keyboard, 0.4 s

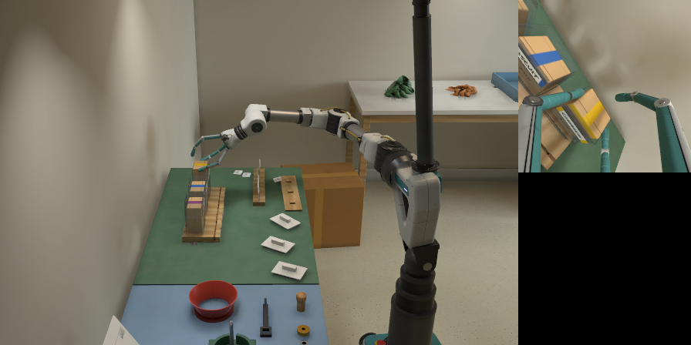R -257 971 2171, -83 56 0, -29 -42 86, 77, tips 0 -50 199, 26 15 198, -47 29 200. Base. Camera 1156, 0 43 90, 100 0 0

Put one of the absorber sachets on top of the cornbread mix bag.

> a1 r4 s1 z23 thumb 0 -11 0 index 20 11 1 middle -11 4 0
